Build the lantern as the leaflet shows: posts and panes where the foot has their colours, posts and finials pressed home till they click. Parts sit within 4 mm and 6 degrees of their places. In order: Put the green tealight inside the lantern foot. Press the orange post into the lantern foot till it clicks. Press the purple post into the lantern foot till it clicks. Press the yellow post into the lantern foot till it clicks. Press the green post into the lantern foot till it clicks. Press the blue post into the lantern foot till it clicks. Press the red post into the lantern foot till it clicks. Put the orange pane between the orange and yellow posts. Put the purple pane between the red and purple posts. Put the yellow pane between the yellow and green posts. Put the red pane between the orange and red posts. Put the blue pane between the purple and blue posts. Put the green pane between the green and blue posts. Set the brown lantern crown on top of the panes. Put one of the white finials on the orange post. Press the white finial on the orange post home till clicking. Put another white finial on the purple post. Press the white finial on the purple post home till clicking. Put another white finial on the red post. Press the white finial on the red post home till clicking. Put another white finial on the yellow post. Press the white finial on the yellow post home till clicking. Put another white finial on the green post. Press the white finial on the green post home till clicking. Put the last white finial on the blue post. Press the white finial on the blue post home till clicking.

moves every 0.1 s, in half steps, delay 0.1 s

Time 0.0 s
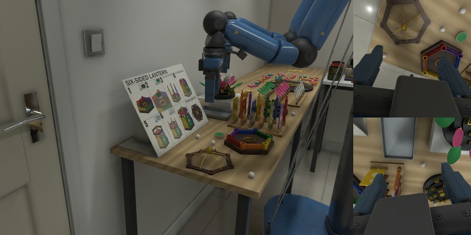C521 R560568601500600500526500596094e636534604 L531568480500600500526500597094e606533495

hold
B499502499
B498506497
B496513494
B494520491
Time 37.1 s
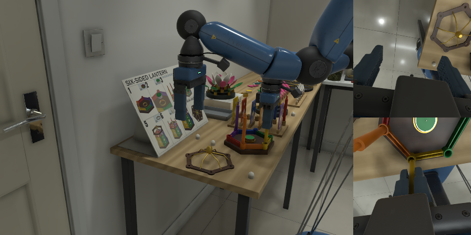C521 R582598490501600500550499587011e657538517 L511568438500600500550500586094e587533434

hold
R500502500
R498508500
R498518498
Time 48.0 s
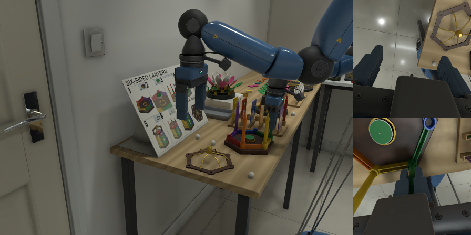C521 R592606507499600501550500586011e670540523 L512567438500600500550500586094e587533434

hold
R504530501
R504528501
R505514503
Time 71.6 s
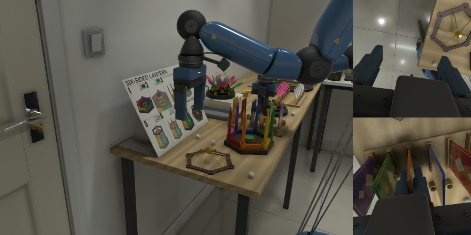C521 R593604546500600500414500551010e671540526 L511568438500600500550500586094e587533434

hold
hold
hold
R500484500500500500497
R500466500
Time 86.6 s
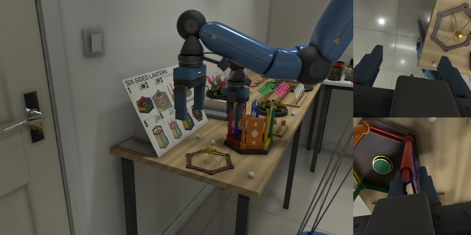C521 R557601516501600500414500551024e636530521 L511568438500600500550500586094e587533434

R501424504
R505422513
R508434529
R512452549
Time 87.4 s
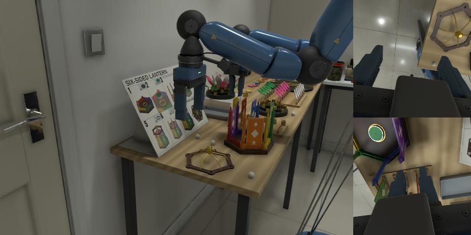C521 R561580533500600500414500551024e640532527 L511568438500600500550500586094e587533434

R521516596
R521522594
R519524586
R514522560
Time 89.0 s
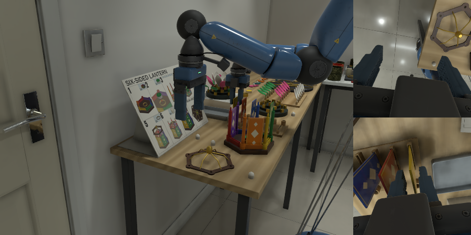C521 R567601561500600500414500551024e643533536 L511568438500600500550500586094e587533434

R500516500
R500504500
hold
R502498500500500500495
hold
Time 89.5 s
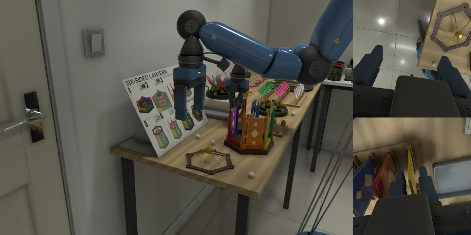C521 R567604561500600500414499551024e643533536 L511568438500600500550500586094e587533434

R500500500
hold
hold
R500500500500500500495
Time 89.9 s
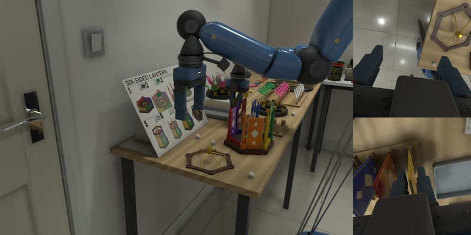C521 R567604561500600500414499551019e643533536 L511568438500600500550500586094e587533434

hold
R502498500500500500496
hold
R500500500500500500497
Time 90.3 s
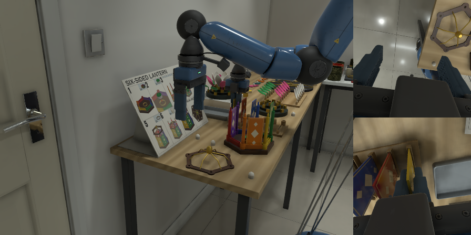C521 R567604561500600500414499551010e643533536 L511568438500600500550500586094e587533434

hold
R500500500500500500497
hold
hold
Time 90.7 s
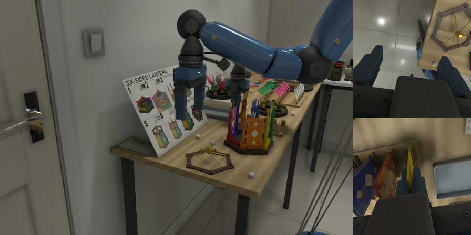C521 R567604561500600500414500551006e643533536 L511568438500600500550500586094e587533434

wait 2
R500484500
R500462500
R500430500
R500406498
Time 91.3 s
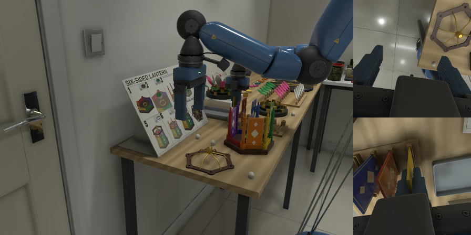C521 R567598561500600500414500551006e644533536 L511568438500600500550500586094e587533434

R502402491
R507406482
R514416469499500504500
R519428453500500508500
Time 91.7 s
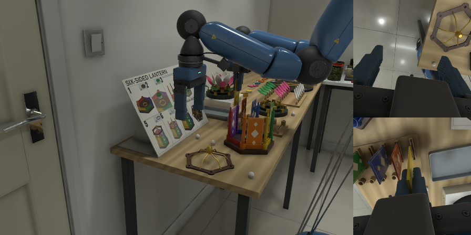C521 R568579559499600500414499551006e644533535 L511568438500600500550500586094e587533434

R528442437500500512500
R534454426501500514500
R537466413499500515500
R538476405496498511500
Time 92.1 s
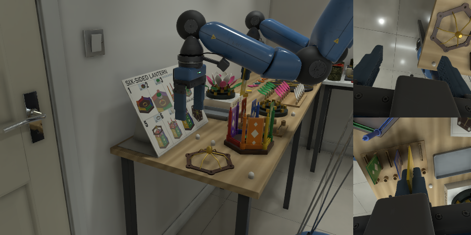C521 R574566546490600501414491551006e652537530 L511568438500600500550500586094e587533434

R539486400495498507500
R539490398495500505500
R536494397495500503500
R534498397
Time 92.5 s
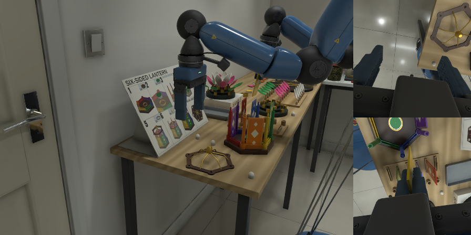C521 R582562525483599499415486551006e663539525 L511568438500600500550500586094e587533434

R531504400496500499500
R526512409495500497500
R516518438498498492500
R505522466500498492500
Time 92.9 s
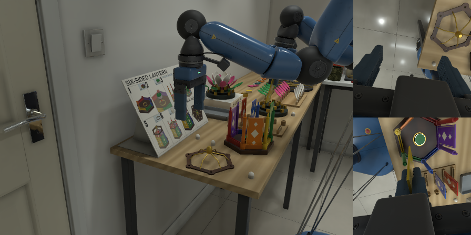C521 R589563504484599496415488551006e668540522 L511568438500600500550500586094e587533434

R499516486
R499506496500500498500
hold
hold
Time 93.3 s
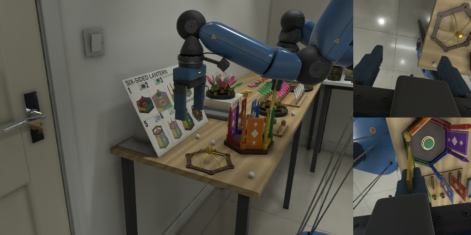C521 R589566499488599497414491550006e667540521 L511568438500600500550500586094e587533434

R498512498501502496500
R493530497502502489500
R489558496505502483500
R489584496506500480500
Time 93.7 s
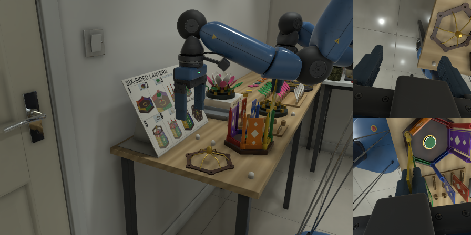C521 R589569499492600498414494551006e665540521 L511568438500600500550500586094e587533434

R493598497
R498598498
R502582500500500500500
R504560501
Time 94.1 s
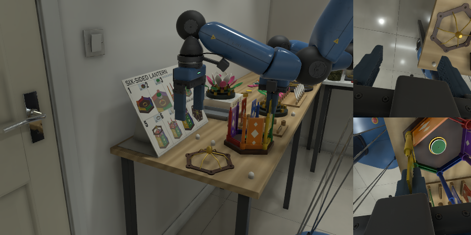C521 R587589498501600501414500551006e663539520 L511568438500600500550500586094e587533434

R502542500
R500530500
R500528500
R502524500
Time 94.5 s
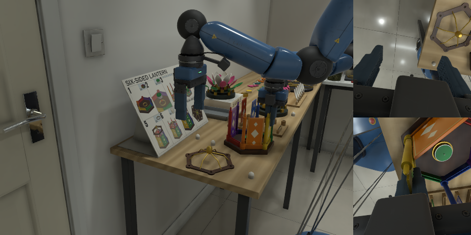C521 R587600499501600501414500551006e664539520 L511568438500600500550500586094e587533434

R502512500
hold
hold
hold
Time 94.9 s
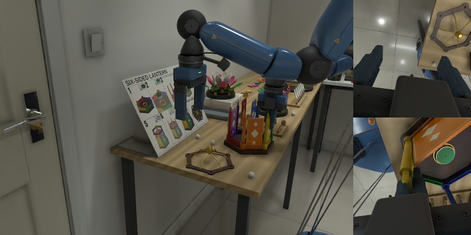C521 R587602499500600501414500551006e664539520 L511568438500600500550500586094e587533434

R502506498500500498518
hold
hold
hold
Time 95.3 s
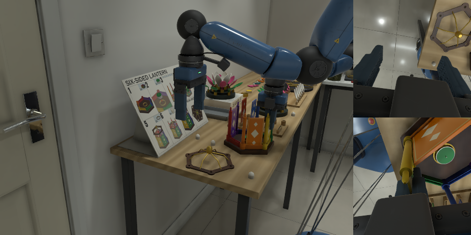C521 R587602499500600501414500551006e664539520 L511568438500600500550500586094e587533434

R500502500
hold
R500496500
R500484500
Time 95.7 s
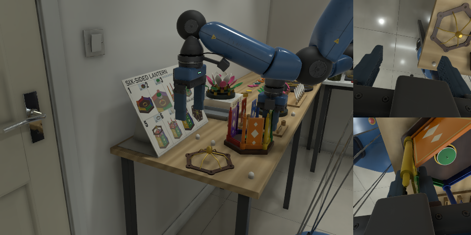C521 R587603498501600501414501551024e663539520 L511568438500600500550500586094e587533434

R500466500
R500438502
R499418504
R496420513
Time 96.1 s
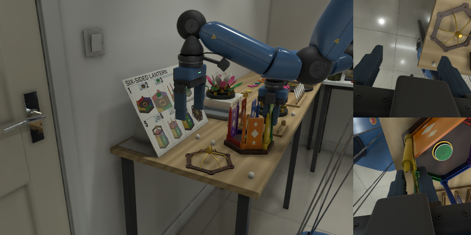C521 R587593499501600500414500551024e663539520 L511568438500600500550500586094e587533434

R495432527
R491448549
R487462568500500500500
R483478585
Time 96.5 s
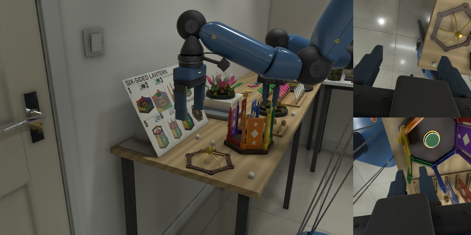C521 R586580505501600500414501551024e662539521 L511568438500600500550500586094e587533434

R482494593
R481506598
R481516600
R481520600
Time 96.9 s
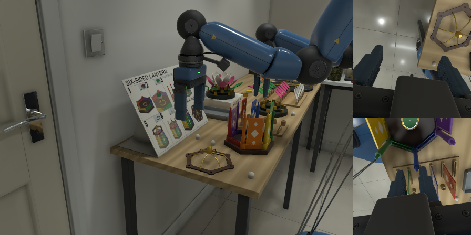C521 R582578524501600500414501551024e659539525 L511568438500600500550500586094e587533434

R479522598
R481524596500500502500
R483526589
R488526564
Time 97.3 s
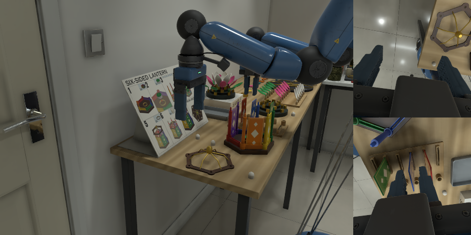C521 R578583546500600499414501551024e655537530 L511568438500600500550500586094e587533434

R491520536
R497512515
hold
hold
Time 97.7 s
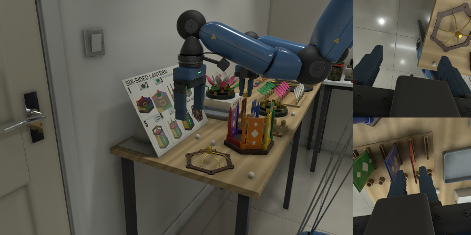C521 R576587556500600499414500551024e652536532 L511568439500600500550500586094e587533434

hold
R500516502500498500500
R498534502
R500556500
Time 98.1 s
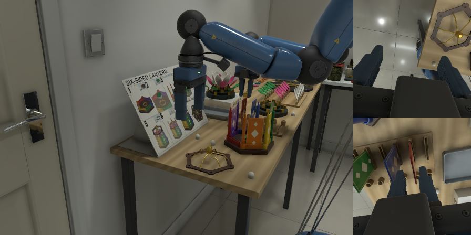C521 R576590556500600500413500550024e652536532 L511568438500600500550500586094e587533434

R500570500502500500500
R502560500
R500538500
R500518500
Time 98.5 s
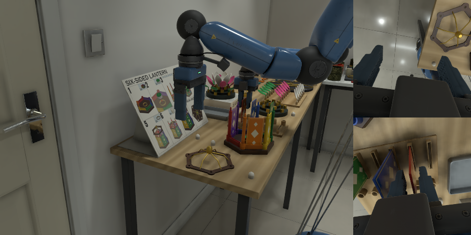C521 R576603556501600500413500550024e652536532 L511568438500600500550500586094e587533434

hold
hold
R500500500500500500495
hold
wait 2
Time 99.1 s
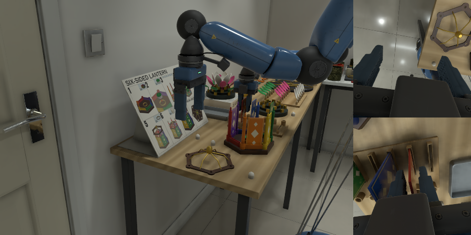C521 R576604556501600500413500550024e652536532 L511568438500600500550500586094e587533434

hold
R502498500500500500495
hold
R500500500500500500496
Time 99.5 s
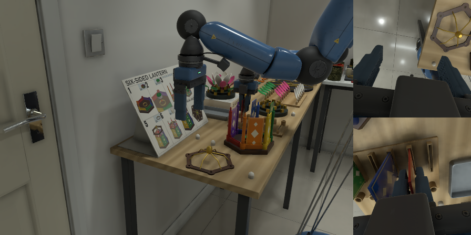C521 R576604556501600501413500550014e652536532 L511568438500600500550500586094e587533434

hold
R500500500500500500497
hold
R500500500500500500497
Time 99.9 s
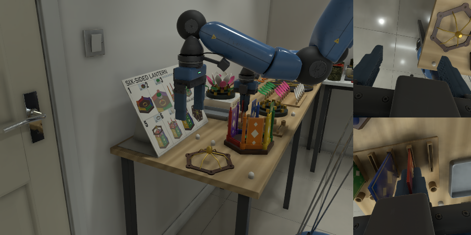C521 R576604556501600501413500550007e652536532 L511568438500600500550500586094e587533434

hold
hold
hold
hold
R500482500
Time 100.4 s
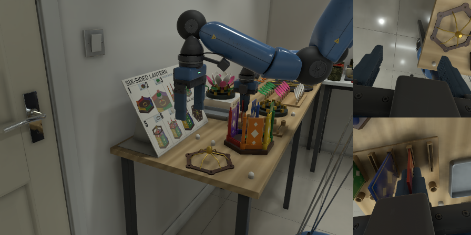C521 R576604556501600500413500550006e652536533 L511568438500600500550500586094e587533434

R500462500500498500500
R499438496500490500500
R498420490500480502500
R494414479500472500500
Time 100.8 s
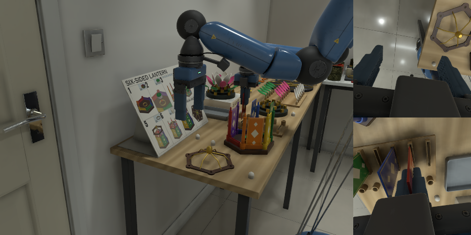C521 R576594555500600501411500545006e652537532 L511568438500600500550500586094e587533434

R489420467500468498500
R484426452500466500500
R482434440500464502500
R482444430501464504500
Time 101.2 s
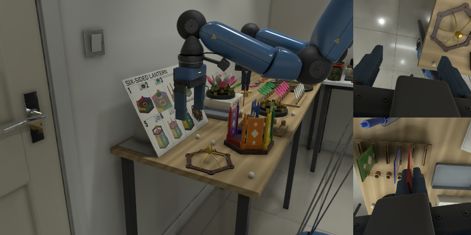C521 R573577547499600501403499522006e650536531 L511568438500600500550500586094e587533434

R480454422502464508500
R479462417500464510500
R479466415500464508500
R476470413501464506500
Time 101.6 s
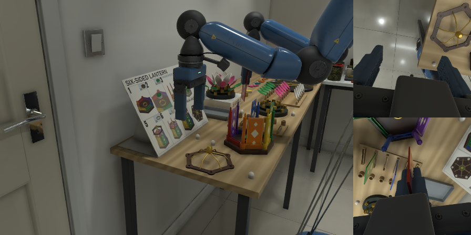C521 R569567530493600501400493495006e648536526 L511568438500600500550500586094e587533434

R472474412501464504500
R470482410500464500500
R468488411501466496500
R470500424502470491500
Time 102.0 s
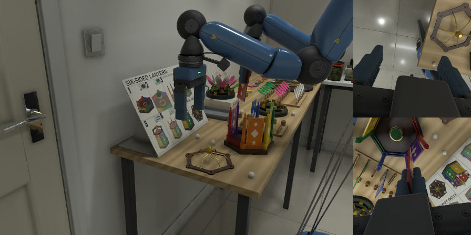C521 R562562510492600500406492468006e642533521 L511568438500600500550500586094e587533434

R476512442502476487500
R485520464500482490500
R491522484499488496500
R497514496500494498500
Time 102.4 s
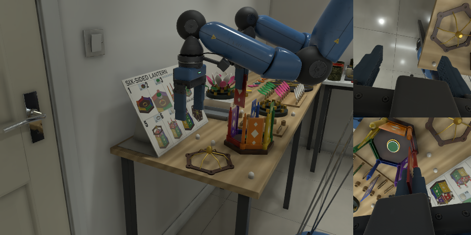C521 R557566499500600501413500451006e633528515 L511568438500600500550500586094e587533434

hold
hold
hold
R500516500
